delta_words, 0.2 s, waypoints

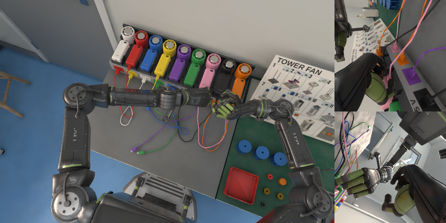R 184 733 298, -73 3 68, -68 0 -73, 15, tips 17 26 107, 18 68 108, 6 43 74, -10 40 66, -22 39 60. L 157 857 370, 32 64 70, -91 1 41, 2, tips 18 -34 106, 19 -58 108, 6 -45 62, -10 -42 56, -22 -42 51. Base. Camera 951, 1 95 32, 100 -1 0

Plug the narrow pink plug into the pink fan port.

R right 0 tipaway 0 open 1t500500500i500500500m500500499r500500499l501500500 L away 6 tipleft 1 close 2t502480489i504519486m500501501r500499500l501501501 B500501500
